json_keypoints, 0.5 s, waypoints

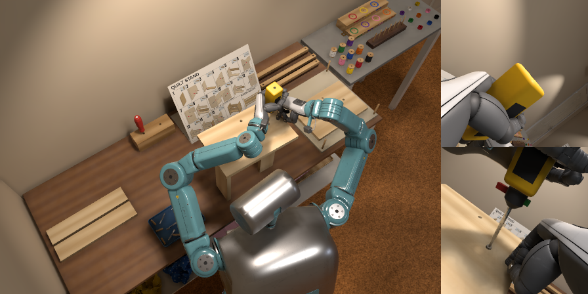R 478 -180 1186, 16 32 -93, 90 33 27, 0, tips 21 44 80, 17 50 125, 6 44 74. L 473 -178 1339, 13 -99 6, -99 -13 0, 0, tips 17 -39 119, 21 -52 121, 5 -42 120. Base. Camera -243 286 2397, 48 -16 -86, -34 -94 -2
{"right": {"points": [457.9, -217.9, 1297.7, 468.6, -183.1, 1182.9, 486.7, -176.4, 1188.4], "thumb": [21.5, 43.6, 80.4], "index": [16.8, 50.4, 125.2], "middle": [5.7, 43.7, 74.1]}, "left": {"points": [456.9, -59.2, 1331.9, 463.1, -179.3, 1338.6, 482.9, -176.6, 1338.7], "thumb": [17.2, -39.1, 119.2], "index": [20.9, -51.6, 121.3], "middle": [5.0, -42.2, 119.5]}, "base": [0.0, 0.0, 0.000]}

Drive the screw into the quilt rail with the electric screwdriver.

{"right": {"points": [467.2, -216.2, 1284.1, 473.9, -182.4, 1168.7, 492.0, -175.5, 1173.5], "thumb": [21.9, 44.4, 80.5], "index": [15.9, 59.2, 126.5], "middle": [5.7, 43.7, 74.0]}, "left": {"points": [465.3, -63.0, 1314.5, 467.6, -183.0, 1324.0, 487.5, -181.0, 1323.5], "thumb": [19.7, -64.4, 106.4], "index": [19.6, -31.8, 111.7], "middle": [5.0, -38.8, 118.1]}, "base": [0.4, 0.7, -0.001]}
